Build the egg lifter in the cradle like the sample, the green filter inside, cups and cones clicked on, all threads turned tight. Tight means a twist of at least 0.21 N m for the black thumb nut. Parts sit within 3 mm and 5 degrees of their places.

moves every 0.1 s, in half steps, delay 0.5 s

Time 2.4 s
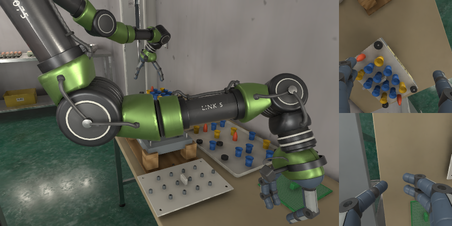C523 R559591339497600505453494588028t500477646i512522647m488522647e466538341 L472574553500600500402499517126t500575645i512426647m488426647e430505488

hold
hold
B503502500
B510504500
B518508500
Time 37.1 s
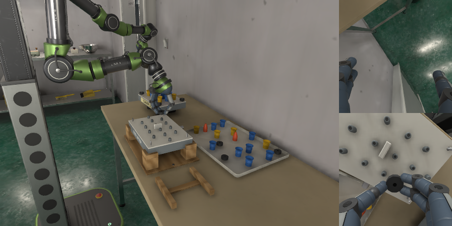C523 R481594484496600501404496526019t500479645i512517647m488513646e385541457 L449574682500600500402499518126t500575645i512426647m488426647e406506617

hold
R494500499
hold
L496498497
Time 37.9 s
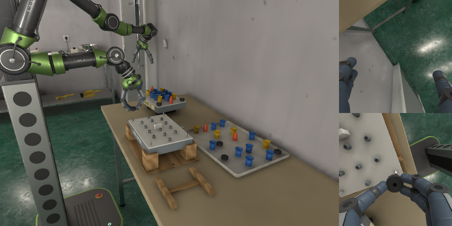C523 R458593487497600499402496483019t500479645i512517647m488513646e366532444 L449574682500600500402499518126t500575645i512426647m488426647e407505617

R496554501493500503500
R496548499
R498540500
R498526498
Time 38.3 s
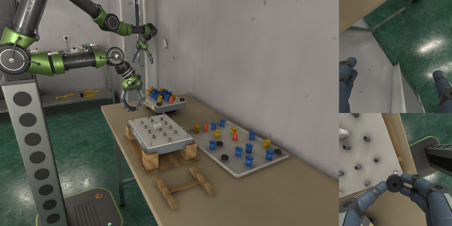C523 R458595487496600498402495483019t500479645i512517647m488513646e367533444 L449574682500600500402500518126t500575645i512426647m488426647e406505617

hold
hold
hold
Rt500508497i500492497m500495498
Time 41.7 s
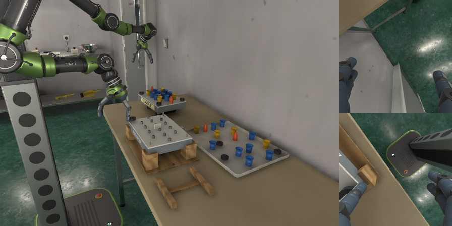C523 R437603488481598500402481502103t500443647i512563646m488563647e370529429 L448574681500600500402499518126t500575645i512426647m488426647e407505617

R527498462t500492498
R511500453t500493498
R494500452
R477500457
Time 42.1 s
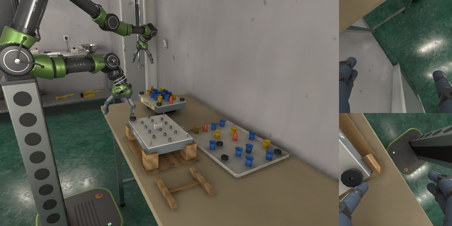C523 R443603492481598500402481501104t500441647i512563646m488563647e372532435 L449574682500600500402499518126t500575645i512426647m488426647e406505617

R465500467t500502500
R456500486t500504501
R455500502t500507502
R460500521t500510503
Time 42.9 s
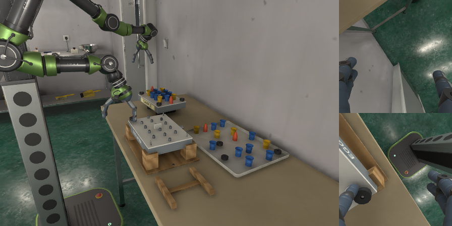C523 R441603483481598500402481501120t500426642i512563646m488563647e363528437 L449574681499600500402499518126t500575645i512426647m488426647e406506617

R534500535t500498500
R543500512t500496499
R542500493t500494498
R536498480t500492498
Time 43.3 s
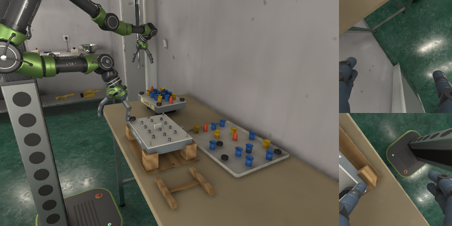C523 R437603488481598500402481503103t500443647i512563646m488563647e370529429 L448574681500600501402499518126t500575645i512426647m488426647e407505617

R529498477t500491498
R520498481t500492498
R510500488t500495499
hold
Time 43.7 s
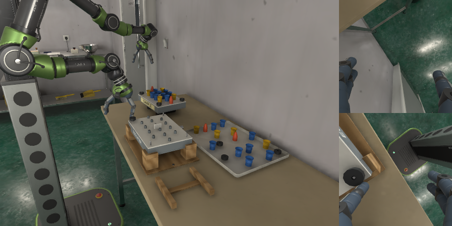C523 R443603492481598500402481501103t500443647i512563646m488563647e373532435 L449575682499600500402499518126t500575645i512426647m488426647e406505617

Rt500501500
Rt500503501
hold
R496498491
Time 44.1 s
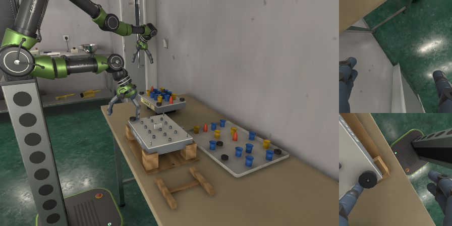C523 R447603490481598500402481500112t500433645i512563646m488563647e371533440 L449574682500600500402499518126t500575645i512426647m488426647e406505617

R492498476
R486500465
R477500459
R466500465t500502500
R455500478
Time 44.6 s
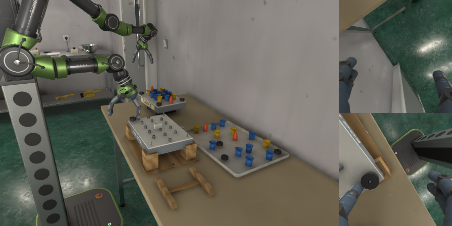C523 R448603489481598500402481500110t500436646i512563646m488563647e370533440 L449574682500600500402499518126t500575645i512426647m488426647e406505617

R452500495t500507501
R453500514t500510503
R462500530t500513503
R477498547502496500500t500515504
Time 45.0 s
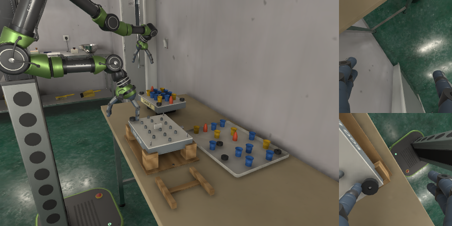C523 R446603485481598500402481500114t500432645i512563646m488563647e364530441 L449574682499600500402499518126t500575645i512426647m488426647e406506617

R498498557t500510502
R515500553
R530500538t500499500
R538500517t500497500
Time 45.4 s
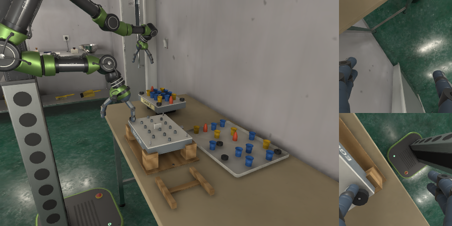C523 R438603483481598500402481503113t500433645i512563646m488563647e364527433 L449574681499600501402499518126t500575645i512426647m488426647e407505617

R539500497t500495499
R536500480t500494499
R528500467t500492498
R516498456t500492498
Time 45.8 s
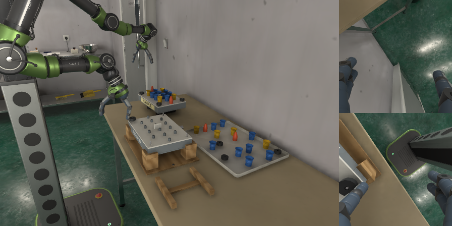C523 R439603491481598500402481501102t500444647i512563646m488563647e373530431 L448574682500600500402499518126t500575645i512426647m488426647e407505617

R505500452t500494499
R494500454
R490500466
Rt500502501
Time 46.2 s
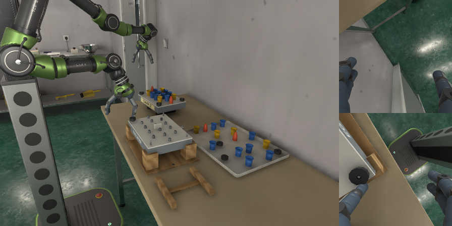C523 R446603491481598501402481499107t500439646i512563646m488563647e371533438 L448574682500600500402500518126t500575645i512426647m488426647e406506617

Rt500503501
R499500496t500504501
Rt500505501
hold
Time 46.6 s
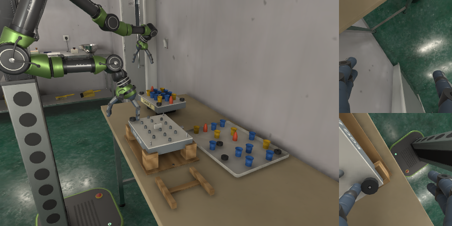C523 R446603484481598500402481500114t500432645i512563646m488563647e365531442 L449574682500600500402499518126t500575645i512426647m488426647e406506617

R496500497t500505501
R481500494
R467500494
R455500500t500505501
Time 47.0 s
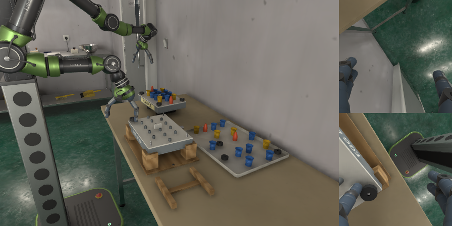C523 R446603483481598500402481500113t500433645i512563646m488563647e364530443 L449574682500600500402499518126t500575645i512426647m488426647e407505617

R453500510t500506501
R460500527t500507501
R472498542t500507501
R491498551t500505501
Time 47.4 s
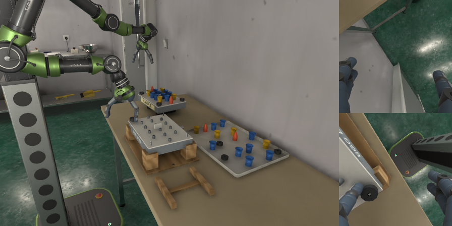C523 R444603483481598500402481500112t500433645i512563646m488563647e363529441 L449574682499600500402499518126t500575645i512426647m488426647e406506617

R509498550t500500501
R525500541t500497500
R536500525t500495499
R542500506t500493499
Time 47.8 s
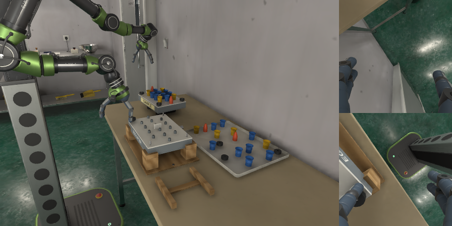C523 R438603484481598500402481502105t500440646i512563646m488563647e366527432 L449574681500600501402499518126t500575645i512426647m488426647e407505617

R543498489t500491498
R538498480t500490498
R531500475t500490498
Rt500493498
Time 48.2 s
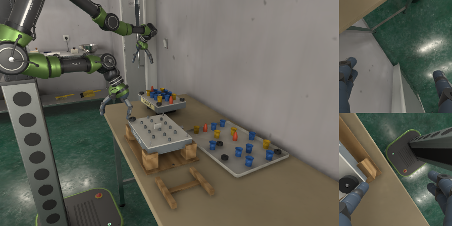C523 R440603491481598500402481501102t500444647i512563646m488563647e373531432 L449574682500600500402499518126t500575645i512426647m488426647e407505617

R508500487
Rt500501500
Rt500504501
hold
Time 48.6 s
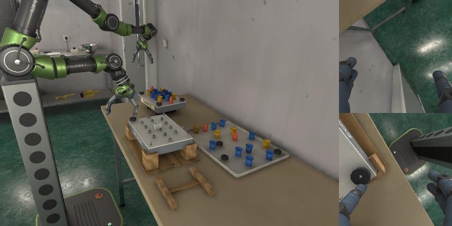C523 R446603491481598500402481499109t500436646i512563646m488563647e371533439 L448574682500600500402500518126t500575645i512426647m488426647e406505617

hold
R499500496
R497500491
R494500487
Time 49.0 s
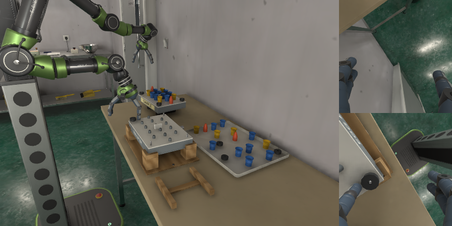C523 R448603489481598500402481500113t500433645i512563646m488563647e370533441 L449574682500600500402499518126t500575645i512426647m488426647e406505617

R495498485
R493498482
R491500484
R489500484
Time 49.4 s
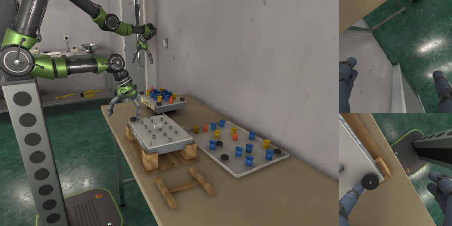C523 R448603489481598500402481500110t500436645i512563646m488563647e370533441 L449574682500600500402499518126t500575645i512426647m488426647e406505617

R489500484t500503501
R486500485
R484500485t500504501
R484500487t500505501
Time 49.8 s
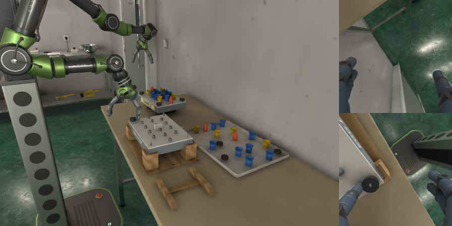C523 R447603487481598500402481500112t500434645i512563646m488563647e367532441 L449574682499600500402499518126t500575645i512426647m488426647e406505617

R482500489t500507502
R481500491t500508502
R481500494t500509502
R478500498t500510502
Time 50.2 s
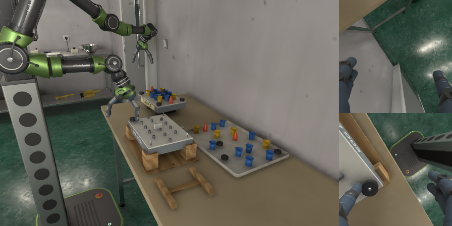C523 R446603485481598500402481500113t500432645i512563646m488563647e365531441 L449574682499600500402499518126t500575645i512426647m488426647e406506617

R480500500500498500500t500511502
R479500502
R481500507t500510502
R479500513t500509502
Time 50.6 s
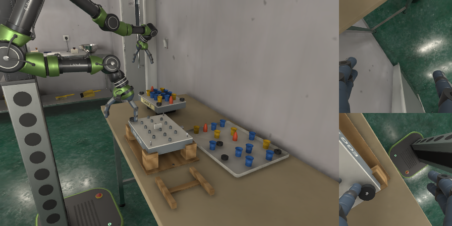C523 R444603483481598500402481500114t500431644i512563646m488563647e363529440 L449574682499600500402499518126t500575645i512426647m488426647e406506617

R481500515t500507502
R498500500500500500500t500503501
R503500496502498500500t500500501
Rt500498500
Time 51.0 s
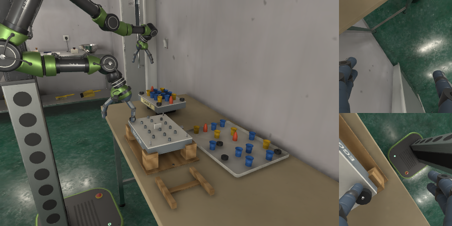C523 R442603482481598500402481501110t500436645i512563646m488563647e363528437 L449574681499600500402499518126t500575645i512426647m488426647e407505617

Rt500496499
R500500500500498500500t500494499
Rt500493499
R500498498t500496498i500498500m500499500
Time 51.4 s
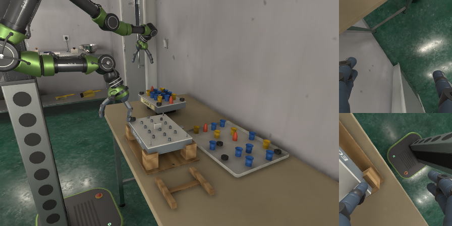C523 R440603483481598499402481502102t500443647i512563646m488563647e363528436 L449574681500600500402499518126t500575645i512426647m488426647e407505617

R500498490502498500500t500506498i500489500m500490500
R500496480502496500500t500508499i500488500m500488500
R496488477t500511500i500488500m500488500
R495474481t500512500i500488500m500488500
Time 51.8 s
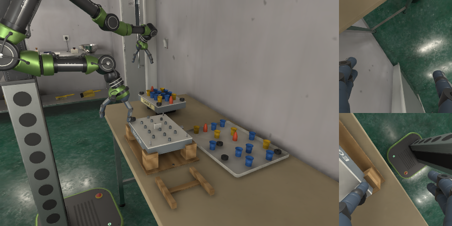C523 R440603482481598499402481501103t500442647i512563646m488563647e362527437 L448574682500600500402500518126t500575645i512426647m488426647e406505617

R502474490500498498500t500512500i500488500m500488500
R511484498500496498500t500511500i500488500m500488500
R521494506501494496500t500512500i500488500m500488500
R528502511501492494500t500512500i500488500m500488500
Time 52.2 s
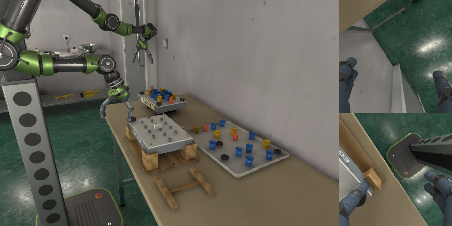C523 R440603481481598500402481500090t500447646i512553646m488553647e359527440 L449574682499600500402499518126t500575645i512426647m488426647e407505617

R534504516501490492500t500502500i500499500m500499500
R539506519500488490500t500508498i500494499m500494499
R541506520500488488500t500503500i500495500m500495500
R543506520500488488500t500508498i500494499m500493499
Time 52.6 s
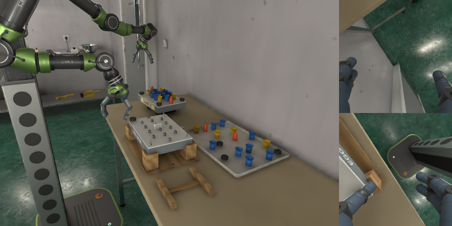C523 R441599480482598500402482498063t500460646i512540646m488540647e358526442 L448574682500600500402500518126t500575645i512426647m488426647e407505617

R541506520502488488500t500500501i500500501m500499500
R540504517502488490500t500503500i500498500m500497500
R534504514501490492500t500498501i500499501m500500501
R528504511501492492500
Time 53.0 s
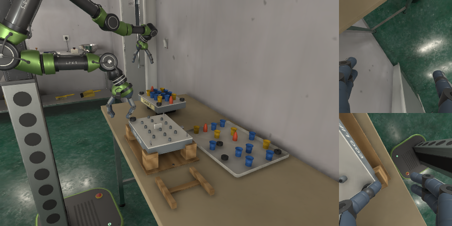C523 R447600482486599499401486492046t500469645i512532646m488533646e362529442 L449574682500600500402499518126t500575645i512426647m488426647e407505617

R521506508
R513508506501496496500
R508510503
R504512501
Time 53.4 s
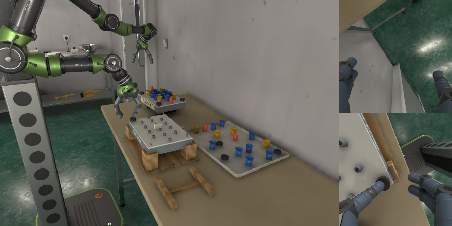C523 R454601486492600499401492485039t500472645i512529646m488528646e366532444 L449574682500600500402499518126t500575645i512426647m488426647e406505617

R500516498
R498518498
R498516498
hold
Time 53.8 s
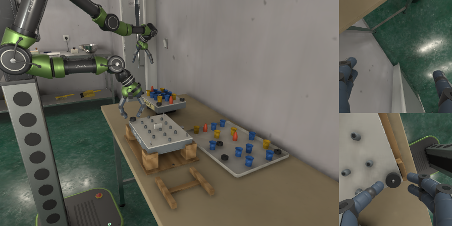C523 R458603488495600499402495482040t500471646i512528647m488528647e367533445 L449574682500600500402499518126t500575645i512426647m488426647e406505617

hold
hold
hold
hold
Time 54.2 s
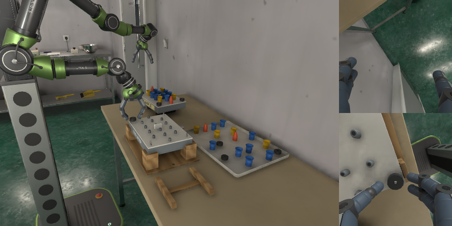C523 R458605488495600499402495482040t500471646i512528647m488528647e368533445 L449574682500600500402499518126t500575645i512426647m488426647e406505617

hold
R498500498
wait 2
Rt500505500i500494500m500494500
R498500498502502498500
Rt500505500i500494500m500494500
R498500498500504500500t500505500i500494500m500494500
Rt500505500i500494500m500494500
Rt500505500i500494500m500494500
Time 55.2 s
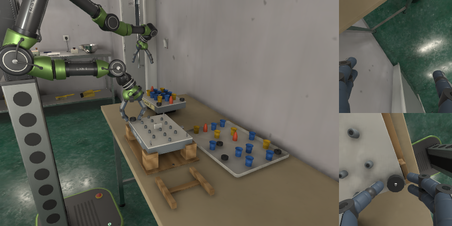C523 R458606488495600499402495482040t500471646i512528647m488528647e368533445 L449574682500600500402499518126t500575645i512426647m488426647e406505617

R498500498500502500500t500499500i500494500m500494500
R498498498500504500500t500502499i500498499m500498499
Rt500517493i500487495m500487495
R500500498500506500500t500533484i500476489m500477489
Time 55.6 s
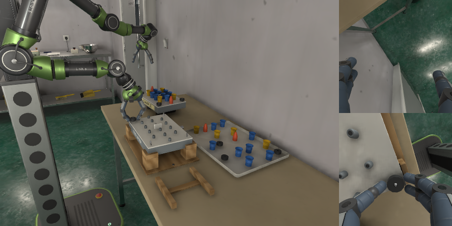C523 R458606488496600500402496483027t500477646i512520647m488521647e368533445 L449574682500600500402499518126t500575645i512426647m488426647e406505617

R502500498500514498500t500541474i500468483m500469483
R502498498500526498500t500539476
R500498498502536498500t500537477i500468483m500469483
R500498498502544498500t500536478
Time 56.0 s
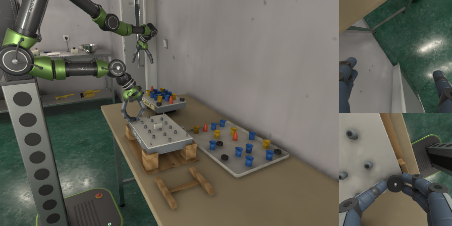C523 R458606488495600499401495485023t500477646i512517647m488517647e368533445 L449574682500600500402499518126t500575645i512426647m488426647e406505617

R500498498500550498500m500469484
R500498498500552500500
R500498498500552500500
R498498498500552500500
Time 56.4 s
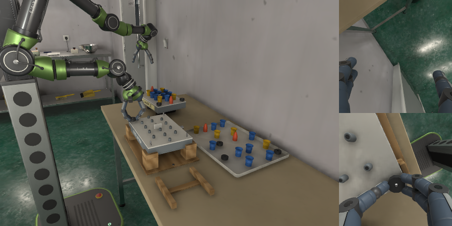C523 R458606488495600500400495494018t500482644i512517646m488516646e370534444 L449574682499600500402499518126t500575645i512426647m488426647e406505617

R498498498500552498500
R498498498500552498500
R498498498500552500500
R498498498500552500500
